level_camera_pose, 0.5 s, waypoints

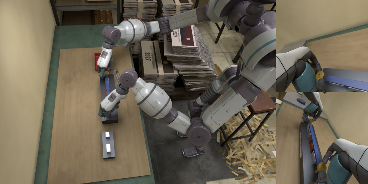R -140 1041 923, -2 100 -1, -45 -2 -89, 11, tips 25 35 133, 26 80 136, 9 54 81. L -92 1042 637, 0 100 0, 70 0 71, 11, tips 23 -36 133, 26 -79 135, 9 -54 84. Camera 1126, 5 80 60, 100 -6 0
R465760481498600499455498411011t500500500i500500500m500500500 L477760409500600500570500571011t500500500i500500500m500500500

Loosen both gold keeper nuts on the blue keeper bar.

R466760481500600500402500482021t500493500i499507499m500500505 L476760409500600500599500487019t501506500i499494499
